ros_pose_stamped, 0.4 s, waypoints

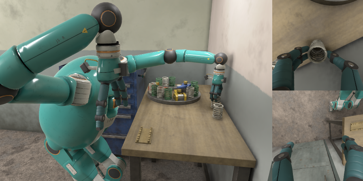R 328 -418 1069, 0 0 -100, 0 100 0, 126, tips 0 -75 146, 12 74 147, -12 74 147. L 665 339 866, 0 1 -100, 44 90 1, 44, tips 0 31 145, 12 -30 146, -12 -30 147. Base. Camera 535 -867 1287, -28 91 -31, 96 29 -2
right_pose: {position: {x: 0.3277, y: -0.4184, z: 1.0692}, orientation: {x: 0.001, y: -1.000, z: -0.002, w: 0.001}}
right_gripper: {position: 0.1261}
right_thumb: {thumb_x: 0.0000, thumb_y: -0.0749, thumb_z: 0.1456}
right_index: {index_x: 0.0115, index_y: 0.0736, index_z: 0.1467}
right_middle: {middle_x: -0.0115, middle_y: 0.0736, middle_z: 0.1467}
left_pose: {position: {x: 0.6654, y: 0.3389, z: 0.8658}, orientation: {x: 0.226, y: 0.974, z: 0.005, w: 0.001}}
left_gripper: {position: 0.0437}
left_thumb: {thumb_x: 0.0000, thumb_y: 0.0308, thumb_z: 0.1455}
left_index: {index_x: 0.0115, index_y: -0.0298, index_z: 0.1462}
left_middle: {middle_x: -0.0115, middle_y: -0.0301, middle_z: 0.1465}
base: {forward: 0.0000, left: 0.0000, turn_left: 0.000}

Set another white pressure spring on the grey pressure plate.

left_pose: {position: {x: 0.6623, y: 0.3431, z: 0.8908}, orientation: {x: 0.264, y: 0.965, z: 0.005, w: 0.000}}
left_gripper: {position: 0.0259}
left_thumb: {thumb_x: 0.0000, thumb_y: 0.0019, thumb_z: 0.1347}
left_index: {index_x: 0.0115, index_y: -0.0070, index_z: 0.1400}
left_middle: {middle_x: -0.0115, middle_y: -0.0063, middle_z: 0.1391}
base: {forward: 0.0001, left: 0.0000, turn_left: 0.000}
